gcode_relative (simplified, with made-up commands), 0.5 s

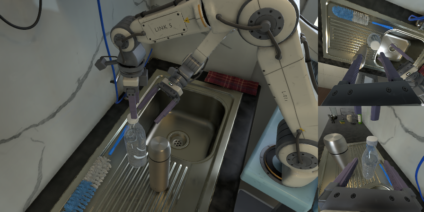R 725 209 239, 17 88 -44, 98 -19 1, 80. L 714 289 345, 1 0 -100, 56 -83 0, 55. Camera 362 652 864, 41 -56 -72, -81 -59 0

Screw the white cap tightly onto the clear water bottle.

T1 G91 G1 X-1.0 Y-5.5 Z2.0
T2 G91 G1 X-3.0 Y0.5 Z2.5 A0.0 B-0.1 C0.8 S55.1
